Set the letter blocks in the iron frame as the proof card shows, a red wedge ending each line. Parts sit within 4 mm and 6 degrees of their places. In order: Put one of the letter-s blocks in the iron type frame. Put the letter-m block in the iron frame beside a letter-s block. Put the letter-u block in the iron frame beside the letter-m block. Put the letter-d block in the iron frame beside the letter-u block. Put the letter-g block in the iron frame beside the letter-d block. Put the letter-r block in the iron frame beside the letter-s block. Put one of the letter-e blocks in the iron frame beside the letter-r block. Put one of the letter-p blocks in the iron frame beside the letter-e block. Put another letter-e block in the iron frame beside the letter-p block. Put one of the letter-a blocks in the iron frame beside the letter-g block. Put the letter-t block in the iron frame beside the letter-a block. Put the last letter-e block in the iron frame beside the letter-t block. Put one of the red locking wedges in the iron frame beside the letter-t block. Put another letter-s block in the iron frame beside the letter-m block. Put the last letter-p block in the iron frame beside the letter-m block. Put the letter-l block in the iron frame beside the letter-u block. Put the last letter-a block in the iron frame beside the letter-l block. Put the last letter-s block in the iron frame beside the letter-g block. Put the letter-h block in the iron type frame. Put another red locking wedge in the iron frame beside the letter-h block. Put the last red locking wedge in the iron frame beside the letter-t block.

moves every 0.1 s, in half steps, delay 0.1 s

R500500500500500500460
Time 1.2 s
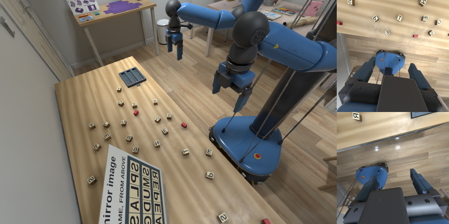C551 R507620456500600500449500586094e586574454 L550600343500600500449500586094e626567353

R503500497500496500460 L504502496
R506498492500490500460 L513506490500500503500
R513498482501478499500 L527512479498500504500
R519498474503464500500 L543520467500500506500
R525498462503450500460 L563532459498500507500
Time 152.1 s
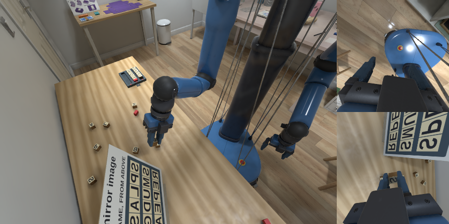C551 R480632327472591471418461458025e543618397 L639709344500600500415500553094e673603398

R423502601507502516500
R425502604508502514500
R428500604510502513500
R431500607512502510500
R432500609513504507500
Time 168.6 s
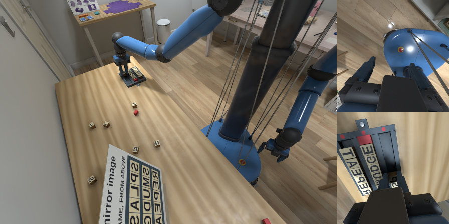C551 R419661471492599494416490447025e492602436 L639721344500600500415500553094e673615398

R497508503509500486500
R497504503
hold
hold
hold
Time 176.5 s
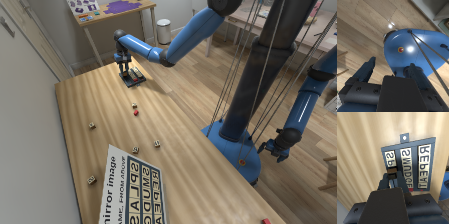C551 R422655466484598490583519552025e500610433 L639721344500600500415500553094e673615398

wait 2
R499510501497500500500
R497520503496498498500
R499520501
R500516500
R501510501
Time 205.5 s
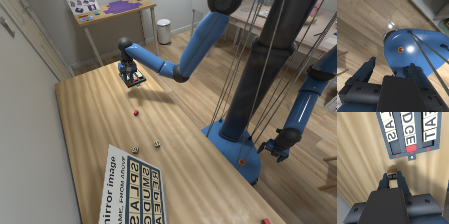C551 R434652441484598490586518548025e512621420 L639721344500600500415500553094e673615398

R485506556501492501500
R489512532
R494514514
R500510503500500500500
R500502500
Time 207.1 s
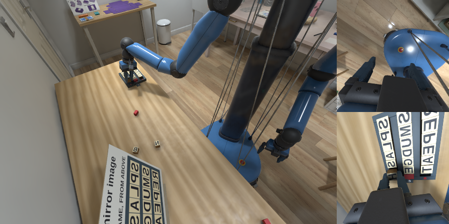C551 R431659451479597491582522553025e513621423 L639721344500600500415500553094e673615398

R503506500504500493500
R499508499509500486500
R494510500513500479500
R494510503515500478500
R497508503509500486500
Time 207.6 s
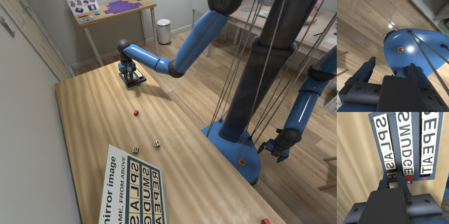C551 R430661451492600499584508554025e507618422 L639721344500600500415500553094e673615398

R497504503
hold
hold
R500500500
hold
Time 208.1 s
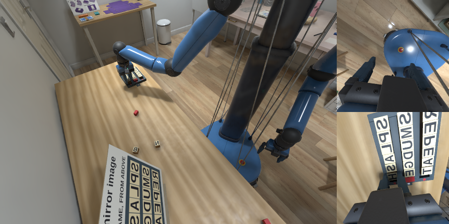C551 R430662452495600501584503554025e506617422 L639721344500600500415500553094e673615398

R500500500500500500510
R500500500500500500508
hold
hold
R500496500
R500486500
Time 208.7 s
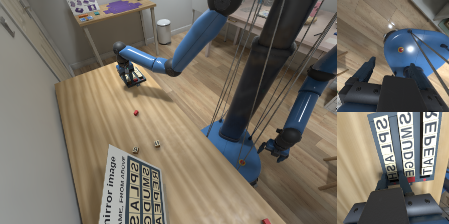C551 R430662452495600501584503554033e506617422 L639721344500600500415500553094e673615398

R501474499
R504464490501498501500
R508462476503496503505
R518476455501492504500
R527492433501488504500
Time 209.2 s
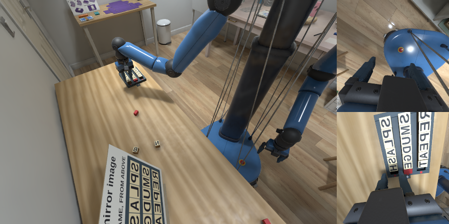C551 R432654447493600502582504557035e508619419 L639721344500600500415500553094e673615398

R536498410503484506500
R542500393503482506500
R547500387501480507500
R549500387500478506500
R551502385500478503500
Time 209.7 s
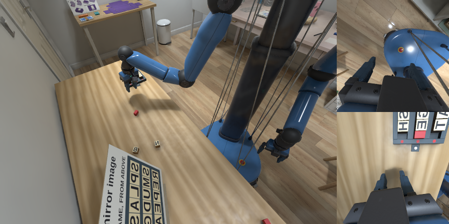C551 R444654418486599503570508571038e525627407 L639721344500600500415500553094e673615398

R551502385498480504500
R552502387498480504500
R554500388497478503500
R555500390496478501500
R556500391496478501500
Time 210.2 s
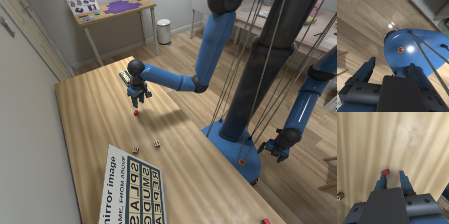C551 R459654386483598499554510583038e539630402 L639721344500600500415500553094e673615398

R558502392496478501500
R559502394494480500500
R562500394496480498500
R563500395496478498500
R566500398494478497500
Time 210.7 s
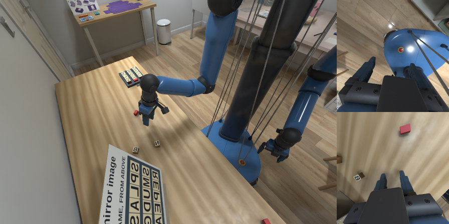C551 R476654357483598493536513592038e546630402 L639721344500600500415500553094e673615398

R567500400494478497500
R570500403497478497500
R573500403497478497500
R576502406496478496500
R576502408497478494500
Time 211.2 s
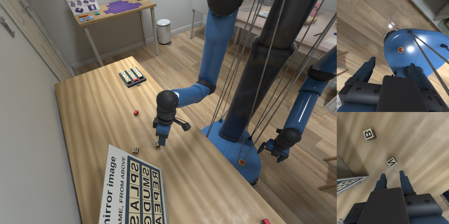C551 R496654331487598487517515598038e545630397 L639721344500600500415500553094e673615398

R578500411500480494500
R580498413500480494500
R583500416499478496500
R584500417500478494500
R587500420502478496500
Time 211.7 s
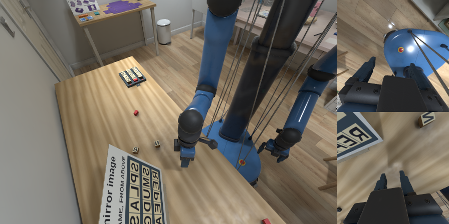C551 R518654308494599486497513599038e544628385 L639721344500600500415500553094e673615398

R588500421502478496500
R590498423503480497500
R590498423503480497500
R592500426503478497500
R592500429506478497500
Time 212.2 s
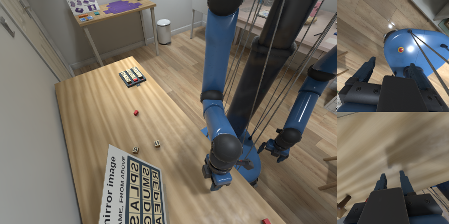C551 R543654287498599489478510597038e548623368 L639721344500600500415500553094e673615398

R592498429506478497500
R594498430504480499500
R595498432506480500500
R592498434507480499500
R579498444507482499500
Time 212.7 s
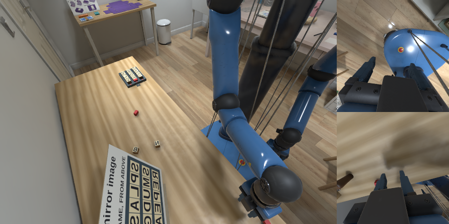C551 R569654268500600496459504591038e558611348 L639721344500600500415500553094e673615398

R565498455506484500500
R545498469504490499500
R526496481503494500500
R512498492
hold
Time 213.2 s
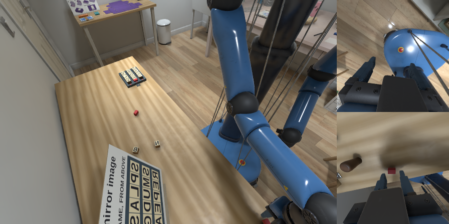C551 R580654261500600500451500587038e563601339 L639721344500600500415500553094e673615398

hold
hold
hold
R496510498501514499500
R493524496501526499500
R493532496500526500500
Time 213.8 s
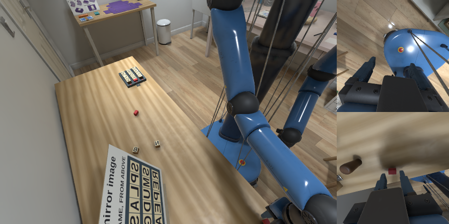C551 R579657260501600501460500592038e563601338 L639721344500600500415500553094e673615398

R496534496500518500500
R497530497500510500500
R500524500
hold
R500504500
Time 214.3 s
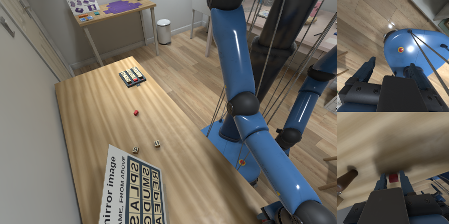C551 R579664260500600501469499595038e563600338 L639721344500600500415500553094e673615398

hold
R500498500500500500477
hold
hold
hold
R499500501
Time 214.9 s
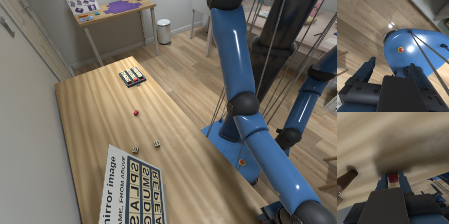C551 R579664260500600501469499595025e563600338 L639721344500600500415500553094e673615398

hold
hold
hold
R500486500
R500470500
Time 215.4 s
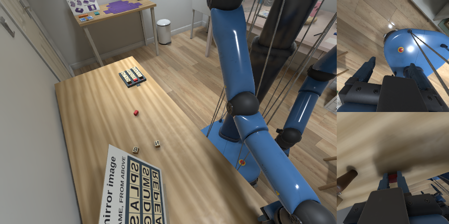C551 R579663260501600501469500595025e563600338 L639722344500600500415500553094e673615398

R491454505497498500500
R481444512494494500500
R464456526494490500500
R445476538493484501500
R425492549491480503500
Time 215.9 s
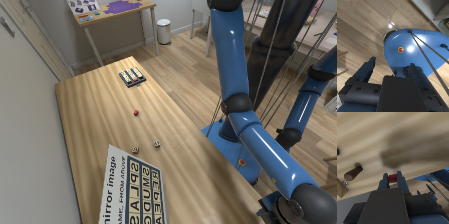C551 R571651265501600495461505592025e559608346 L639722344500600500415500553094e673615398

R412498559493478504500
R406502567494474506500
R405502568493474507500
R405502568494474508500
R406502570496474510500
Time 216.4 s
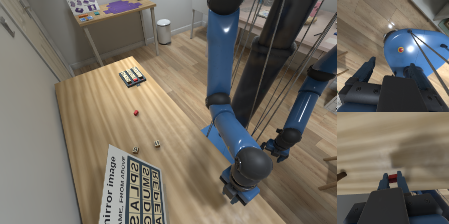C551 R546651283498599487440509580025e549621365 L639721344500600500415500553094e673615398

R408502571496474510500
R409502573497476511500
R411502574498476513500
R412502576498474513500
R413502580501474513500
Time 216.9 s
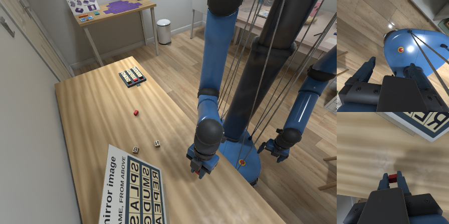C551 R521651303492598482422505563025e544628383 L639721344500600500415500553094e673615398

R415502581501476513500
R416502583502476514500
R419502586504476516500
R420500587505476514500
R422500589507476513500
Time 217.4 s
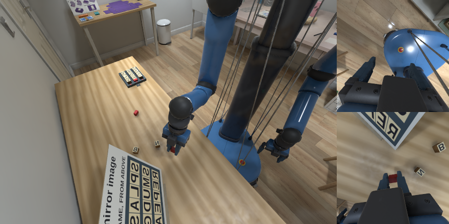C551 R498651326484597481410494543025e546630398 L639721344500600500415500553094e673615398

R426502593507476513500
R426502596510476513500
R427500597510476513500
R430502600511476512500
R432502603512476510500
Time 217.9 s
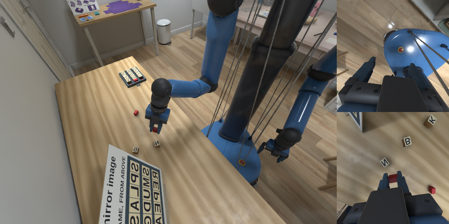C551 R478651353478596483404481520025e549631404 L639721344500600500415500553094e673615398

R435502606514476509500
R437502607513476507500
R438502609513476507500
R441500612514476506500
R442500613514476503500
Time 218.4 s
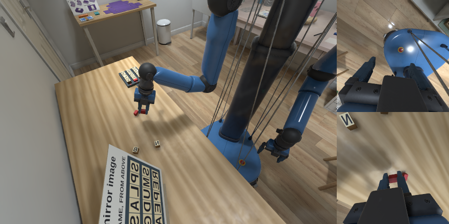C551 R461651382475596488404474495025e546630404 L639721344500600500415500553094e673615398

R444502615513476502500
R445502616511476500500
R446500618510476499500
R448500619508476500500
R449502620507474499500
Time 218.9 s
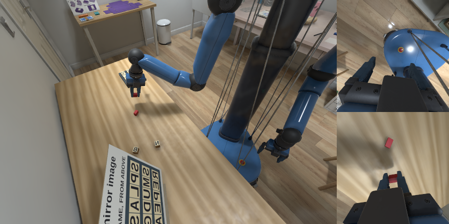C551 R446651414477597491408476470025e531629408 L639721344500600500415500553094e673615398

R451502619506474497500
R453500613506476497500
R459500605506478497500
R467506584503482497500
R476512562500488497500
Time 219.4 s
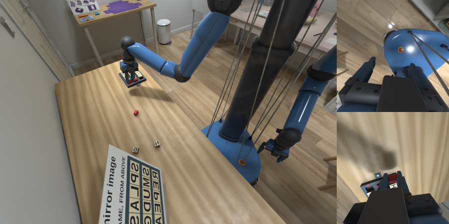C551 R435652443482598490416480450025e514622419 L639721344500600500415500553094e673615398

R486516535500492497500
R494516514
R498510504
hold
hold
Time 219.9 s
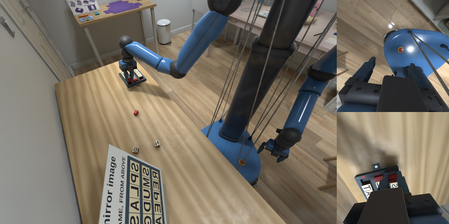C551 R433655448484598489417481447025e512620422 L639721344500600500415500553094e673615398

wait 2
R501508501
R500516503503502500500
R500516503
R500512500501500501500
R503508500
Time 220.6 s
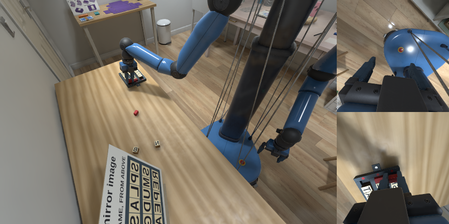C551 R433659448484598491417481448025e513621421 L639721344500600500415500553094e673615398

R503506500500500500500
R500506500504500493500
R497508500509500486500
R497512500513500479500
R499512499515500478500
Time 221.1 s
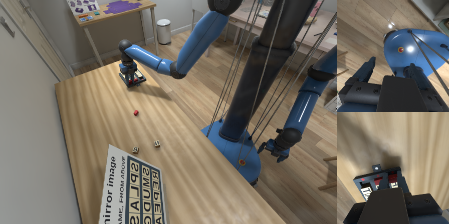C551 R433661448491599495416490447025e509619421 L639721344500600500415500553094e673615398

R499508499509500486500
R500504500
hold
hold
R500502500500500500510
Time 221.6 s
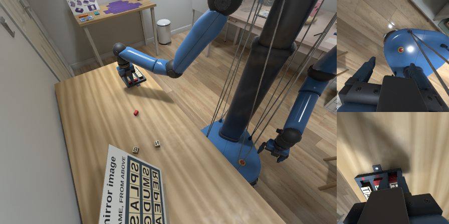C551 R433662448499600501416500446025e507618420 L639722344500600500415500553094e673615398

R500502500500500500508
hold
hold
hold
hold
R499492499
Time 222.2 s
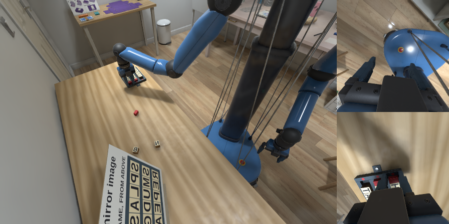C551 R433663448499600501416500446033e507618420 L639721344500600500415500553094e673615398

R500482500
R502466496501498501500
R503452489503496506500
R508456470504492513505
R515472449507486519500
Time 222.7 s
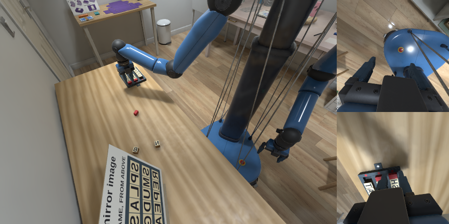C551 R433654446495600502417497444033e509620418 L639721344500600500415500553094e673615398

R523488428508480520500
R529496409509476521500
R534500396509472521500
R537500391508470517500
R538500389507470510500
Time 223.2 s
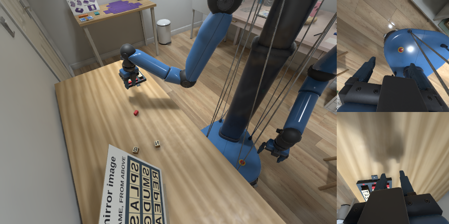C551 R441651422475596507433488427038e530628407 L639721344500600500415500553094e673615398

R539502388507472504500
R539502391507472499500
R539502399509474495500
R535502415507478490500
R527504433506482489500
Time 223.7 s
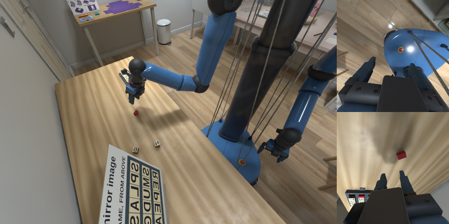C551 R452651393472596508454494411038e539630402 L639721344500600500415500553094e673615398

R518508455506488489500
R510512476503494492500
R506510492500498494500
hold
hold
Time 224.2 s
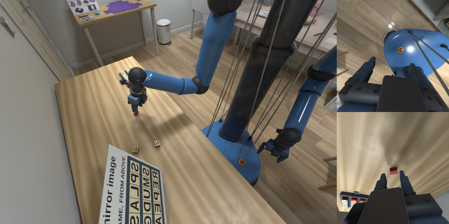C551 R455654384478597510461500408038e538630401 L639721344500600500415500553094e673615398

hold
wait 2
R494510500
R492522500501498501500
R493530501
R491534503
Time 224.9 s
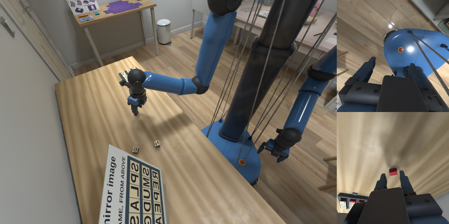C551 R454657384478597510462500408038e538630401 L639721344500600500415500553094e673615398

R493530504
R496522501
R499512501
hold
hold
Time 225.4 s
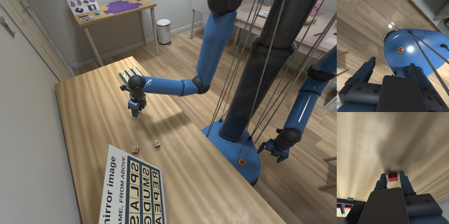C551 R453663385478597510462501408038e539630401 L639721344500600500415500553094e673615398

R500498500499498501477
hold
R500500500500500500500
hold
hold
